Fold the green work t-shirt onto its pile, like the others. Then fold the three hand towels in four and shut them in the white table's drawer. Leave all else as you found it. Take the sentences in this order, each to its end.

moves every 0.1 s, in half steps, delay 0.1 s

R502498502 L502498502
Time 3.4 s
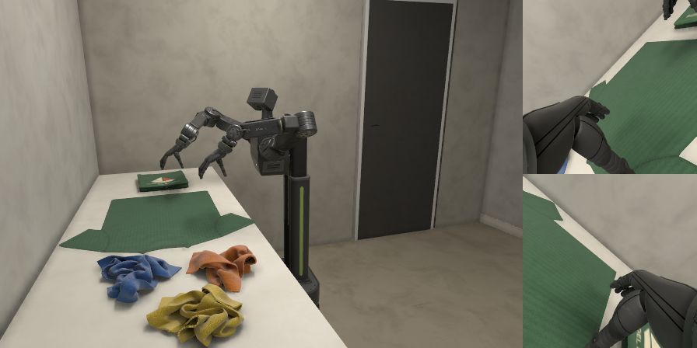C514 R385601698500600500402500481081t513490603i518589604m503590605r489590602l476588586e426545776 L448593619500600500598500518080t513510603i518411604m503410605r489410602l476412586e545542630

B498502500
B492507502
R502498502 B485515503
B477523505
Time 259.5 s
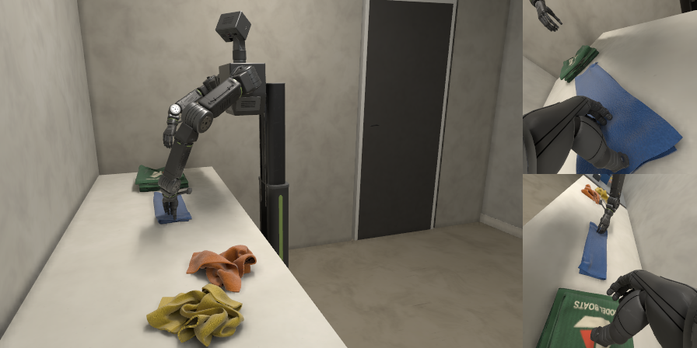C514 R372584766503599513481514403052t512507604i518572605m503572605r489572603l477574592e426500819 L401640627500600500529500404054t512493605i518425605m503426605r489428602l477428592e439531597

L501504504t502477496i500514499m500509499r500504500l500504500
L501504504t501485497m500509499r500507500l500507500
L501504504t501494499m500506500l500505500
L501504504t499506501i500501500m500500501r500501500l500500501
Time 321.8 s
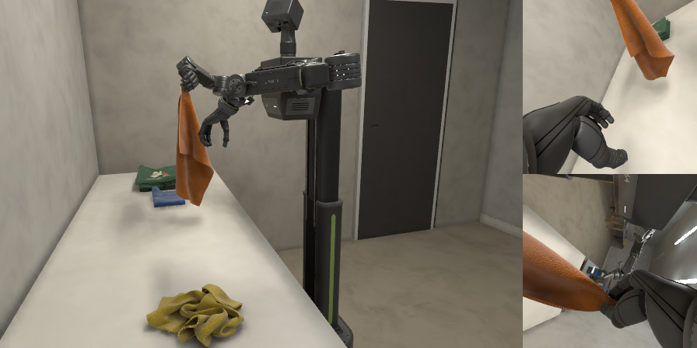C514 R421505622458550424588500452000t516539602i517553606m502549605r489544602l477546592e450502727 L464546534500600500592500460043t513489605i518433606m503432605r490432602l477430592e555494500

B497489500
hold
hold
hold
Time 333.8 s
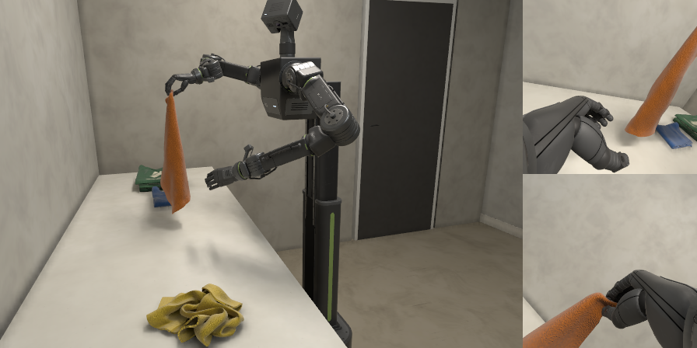C514 R410509621446583484425444466001t512537603i517551605m502550606r489546603l477546592e439477712 L459584568468548581593502536052t512493605i518428606m503428605r490427602l477425592e558531516

R490494514496544513500e586316353 L499534529523474514500e554606620
R490494514496544511500e589358346 L496534531523476514500e543600630
R492496510496544511500e585400347 L494534534525476514500e535590640
R493496507496544511500e578432355 L495534536525476514500e524580646
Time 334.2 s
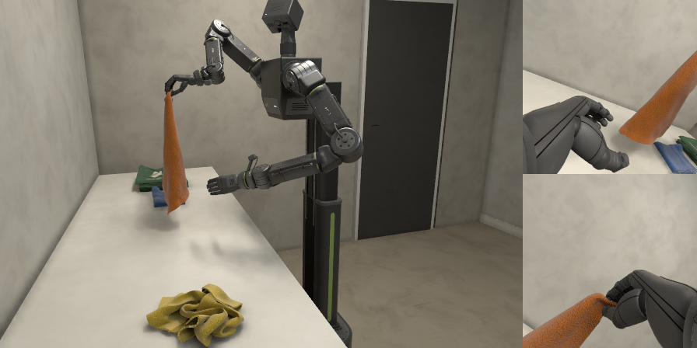C514 R408509622438578496423438485001t511537602i517551605m502551606r489547603l477546592e451444690 L459589573453534581587503549052t512493605i518428606m503428605r490427602l477425592e568549535

R497498505496542511500m502486493e572458364 L495534538523476514500e515568650
R501500504496542511500e564476378 L493532540523476514500e504558650
R501500504496540511500e556490389 L493532538523476514500e493546644
R502502502496536509500e547500407 L493528536521478514500
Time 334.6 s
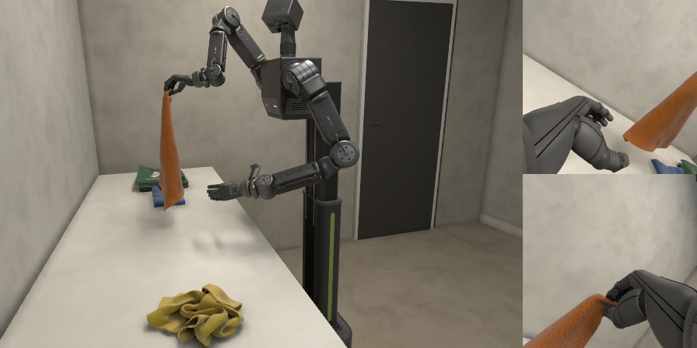C514 R407508624433574510426433506001t512537602i517551605m505552606r489546603l477546592e464434668 L457595578440518578579502561052t512493605i518428606m503428605r490427602l477425592e571561559

R500502502495532507500e538504423 L494524532519482513500
R502502502497524507500 L495520525514486510500
R500500502497518505500e521506459 L498514519511490506500
L498508513
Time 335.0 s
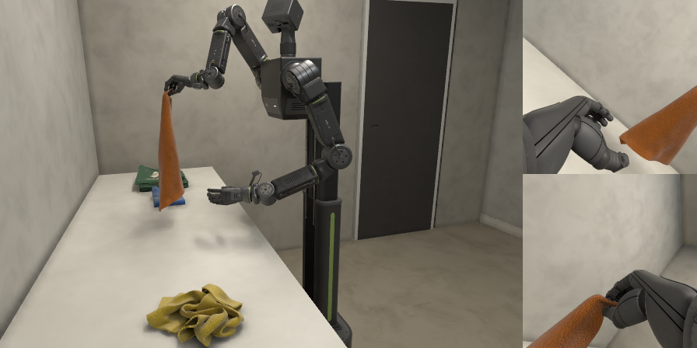C514 R407508624433571520432430519001t511537602i517550605m506552606r489545602l477546592e470434654 L455598583431506572573501569052t512493605i518428606m503428605r490427602l477425592e568566578

R502498502500506502500
L501500504
L503500504500498500500
hold
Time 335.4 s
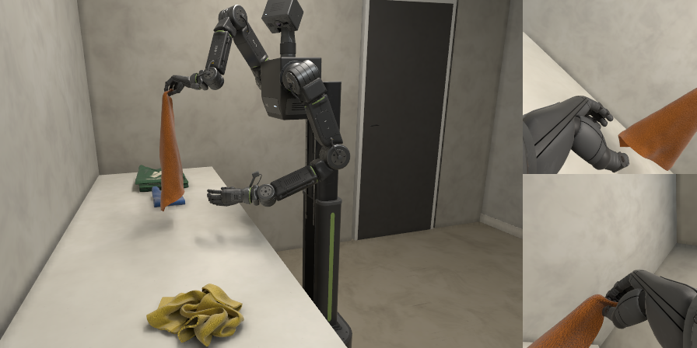C514 R406508624433570523433429522001t511537602i517550605m506552606r489545602l477546592e472435651 L455599584430504571571500570052t512493605i518428606m503428605r490427602l477425592e567567582

hold
L500498502
hold
hold
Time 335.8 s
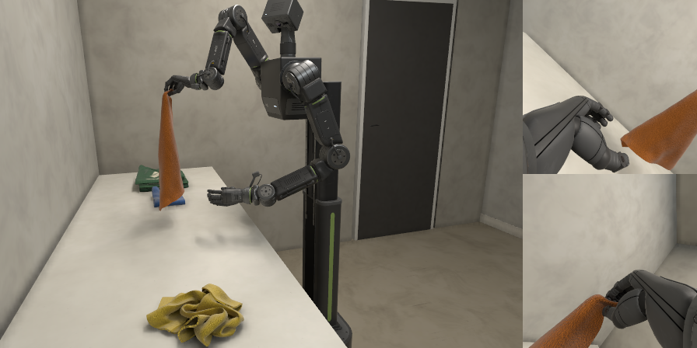C514 R406509624433570523433429522001t511537602i517550605m506552606r489545602l477546592e472435650 L455599584429504571571500571052t512493605i518428606m503428605r490427602l477425592e567567583

hold
L500498502
hold
hold
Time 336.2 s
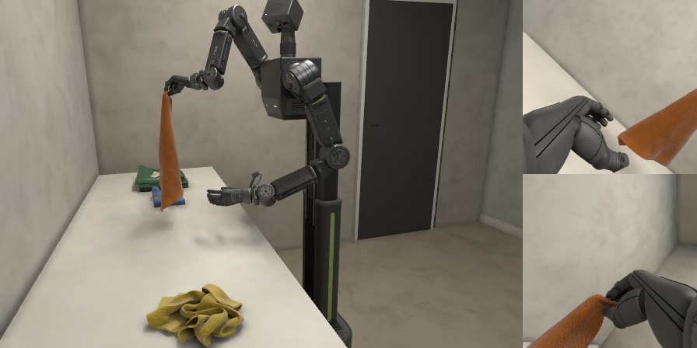C514 R407509624433570523433429522001t511537602i517550605m506552606r489545602l477546592e472435650 L455599584429504571571500571052t512493605i518428606m503428605r490427602l477425592e567567583

hold
hold
hold
hold
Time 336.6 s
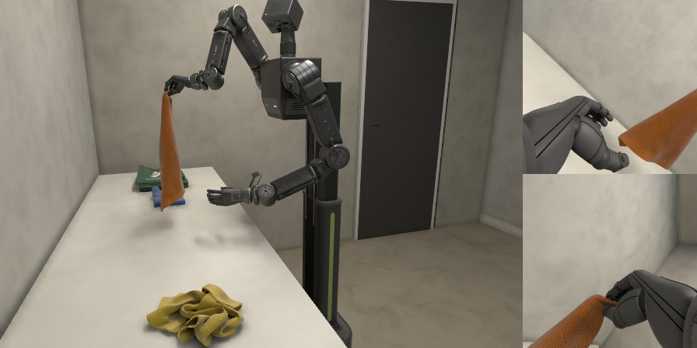C514 R406509624433570523433429522001t511537602i517550605m506552606r489545602l477546592e472435650 L455599584429504571571500571052t512493605i518428606m503428605r490427602l477425592e567567583

hold
hold
hold
hold
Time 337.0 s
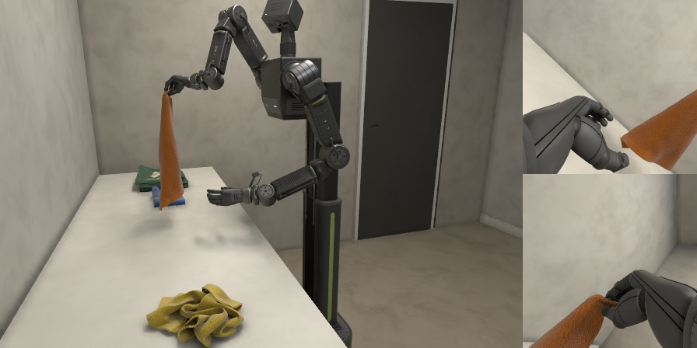C514 R407509624433570523433429522001t511537602i517550605m506552606r489545602l477546592e472435650 L455599584429504571571500571052t512493605i518428606m503428605r490427602l477425592e567567583

hold
hold
hold
hold
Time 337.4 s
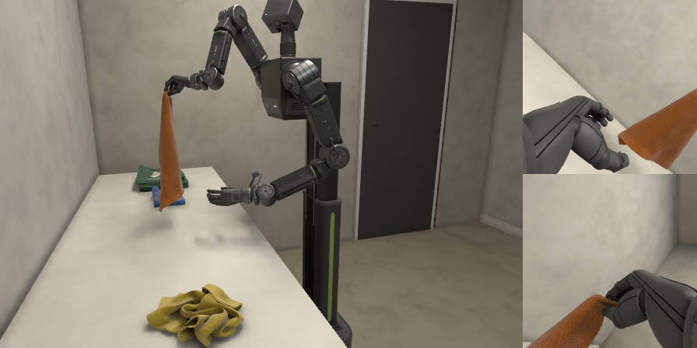C514 R407509624433570523433429522001t511537602i517550605m506552606r489545602l477546592e472435650 L455599584429504571571500571052t512493605i518428606m503428605r490427602l477425592e567567583

hold
hold
hold
hold
